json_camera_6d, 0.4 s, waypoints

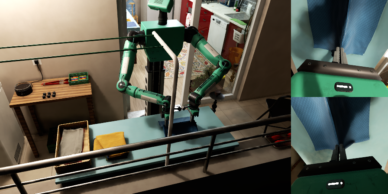R 159 208 1679, 0 84 54, 22 53 -82, 4. L 361 182 1719, 1 84 54, -21 -53 82, 2. Base. Camera 2013, 1 -82 -58
{"right": {"position": [0.159, 0.208, 1.679], "rotation": [0.976, -0.115, 0.182, 0.216, 0.532, -0.819], "gripper": 0.004}, "left": {"position": [0.361, 0.182, 1.719], "rotation": [-0.977, 0.121, -0.177, -0.214, -0.530, 0.821], "gripper": 0.002}, "base": [0.000, 0.000, 0.000]}

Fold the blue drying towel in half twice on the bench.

{"right": {"position": [0.158, 0.208, 1.678], "rotation": [0.976, -0.113, 0.184, 0.216, 0.533, -0.818], "gripper": 0.005}, "left": {"position": [0.362, 0.181, 1.719], "rotation": [-0.977, 0.123, -0.176, -0.215, -0.528, 0.822], "gripper": 0.000}, "base": [0.000, 0.000, 0.000]}
